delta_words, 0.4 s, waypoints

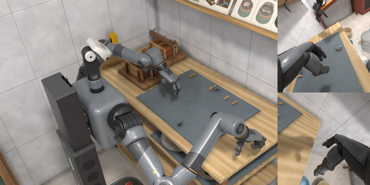R 350 1043 923, 0 100 0, 93 0 37, 90, tips 16 -8 123, 28 97 126, 6 101 125, -13 41 67. L 52 1024 1343, 0 100 -3, -79 2 62, 30, tips 17 -24 123, 26 -70 125, 6 -70 124, -13 -40 67. Base. Camera 1163, -7 60 80, 99 12 0

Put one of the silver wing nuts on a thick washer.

R right 0 tipaway 0 open 1t500500500i500505499m500500500r500500500 L right 32 down 62 near 127 tipaway 1 cw 13 tipright 1 close 1t500500500i500500500m500499500r500499499 B500500500
